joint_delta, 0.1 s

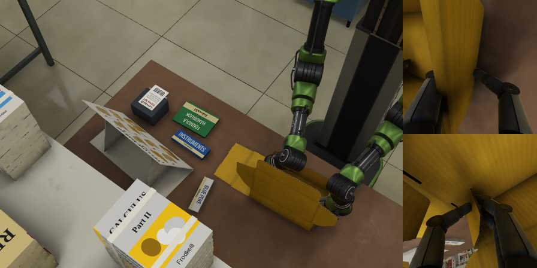R joints -24 18 65 -31 -96 -34, 580 -81 33, 36 3 -93, 41 90 18, 0, tips 0 -3 140, 12 10 148, -12 8 146. L joints -8 10 76 -16 -90 -78, 523 137 23, 2 -40 -92, -7 91 -40, 3, tips 0 13 142, 12 -8 145, -12 -7 145. Torso joints 734. Base. Camera 1323 248 1730, -40 -34 -85, -61 79 -3

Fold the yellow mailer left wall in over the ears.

R501503486501503500500t500523486i500472485m500473484 L547490512586528453497t500477488i500520489m500521489 B500500500
